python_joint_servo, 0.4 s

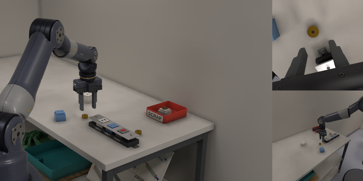R joints -35 55 56 0 69 -51, 540 334 63, 0 0 -100, 100 -8 0, 45. Torso joints 465. Base. Camera -328 -1209 772, 55 76 -34, 82 -58 3
arm.servo_j([-0.608, 0.957, 0.977, -0.001, 1.209, -0.882])
arm.gripper.move(0.045)
torso.move(0.465)
base.move(0.000, 0.000, 0.000)

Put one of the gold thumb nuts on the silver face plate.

arm.servo_j([-0.640, 1.008, 0.920, 0.005, 1.210, -0.825])
